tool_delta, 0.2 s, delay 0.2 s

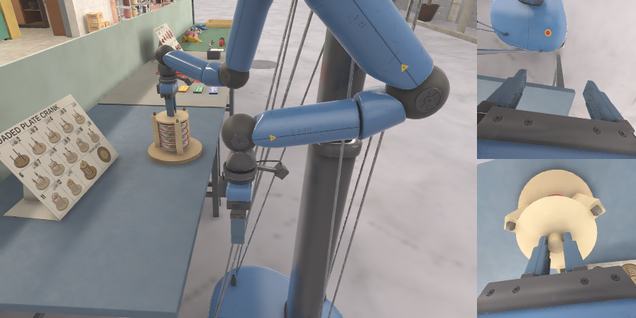R -266 494 1235, 1 100 0, -7 0 -100, 25. L 8 491 563, 0 100 0, -6 0 -100, 94. Base. Camera 681, 1 50 87, 100 -1 0

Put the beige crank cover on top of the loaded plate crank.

R500500500500500500512 L500500500 B500500500
